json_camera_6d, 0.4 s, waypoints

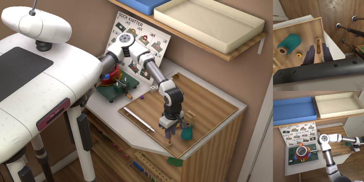R 151 193 1436, 1 75 66, -73 45 -51, 24. Base. Camera 1179, -2 -75 -66
{"arm": {"position": [0.151, 0.193, 1.436], "rotation": [0.678, 0.479, -0.557, -0.735, 0.453, -0.505], "gripper": 0.024}, "base": [0.000, 0.000, 0.000]}

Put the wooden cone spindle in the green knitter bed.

{"arm": {"position": [0.152, 0.197, 1.440], "rotation": [0.678, 0.477, -0.559, -0.735, 0.453, -0.505], "gripper": 0.000}, "base": [0.000, 0.000, 0.000]}
